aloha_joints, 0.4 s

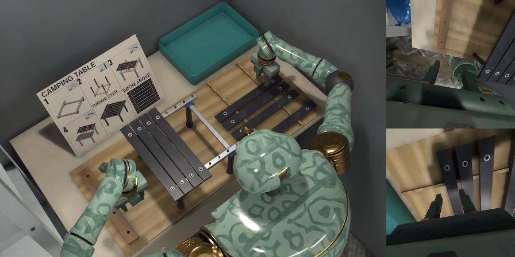R joints 70 58 -64 76 -139 108 71, 524 -443 87, -1 1 -100, -100 1 1, 42. L joints 129 66 -108 132 -108 109 28, 354 268 258, 0 -1 -100, -2 -100 1, 50. Torso joints 326. Base. Camera -177 406 1557, 41 -29 -86, -62 -78 -3
[2.258, 1.152, -1.885, 2.302, -1.889, 1.906, 0.484, 0.45, 1.217, 1.009, -1.110, 1.329, -2.422, 1.889, 1.244, 0.38, 0.326, 0.000, 0.000, 0.000]

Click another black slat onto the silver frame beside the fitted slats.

[2.257, 1.150, -1.885, 2.301, -1.888, 1.906, 0.484, 0.45, 1.190, 1.000, -1.104, 1.313, -2.417, 1.856, 1.251, 0.38, 0.326, 0.000, 0.000, 0.000]
